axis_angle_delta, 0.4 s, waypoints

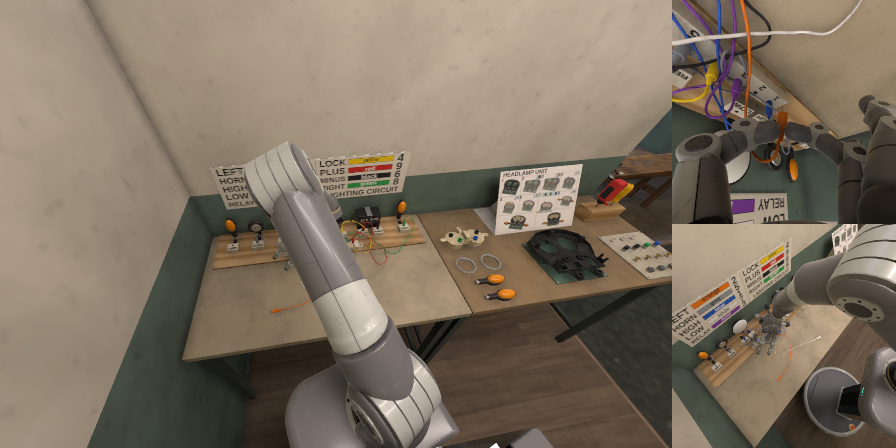R 665 -1 116, 36 34 -87, -57 82 8, 4, tips 0 -17 159, 30 94 176, 0 11 160, -30 94 176. Base. Camera 14 123 890, 64 -29 -71, -41 -91 0

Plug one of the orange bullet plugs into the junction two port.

position: 3.9 -2.2 -2.8; rotation: 0.11 -0.71 0.70 15.1; gripper: 0.0; thumb: 0.0 1.7 -1.1; index: 0.0 0.0 0.0; middle: 0.0 -2.5 -1.8; ring: 0.0 0.0 0.0
base: 0.0 0.0 0.0
